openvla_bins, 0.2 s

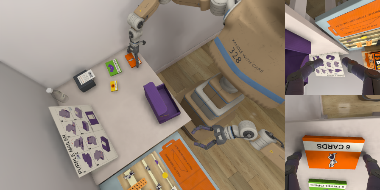R -70 -265 1114, -12 44 89, 46 82 -34, 126, tips 0 -74 146, 0 74 147. L 276 225 803, -79 30 53, 11 93 -36, 40, tips 0 29 146, 0 -28 147. Base. Camera 971, -7 -33 -94

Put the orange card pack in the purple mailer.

129 128 129 128 128 128 255 128 128 128 128 128 128 128 128 128 128 128 128 80 128 128 128 128 128 128 128 128 128
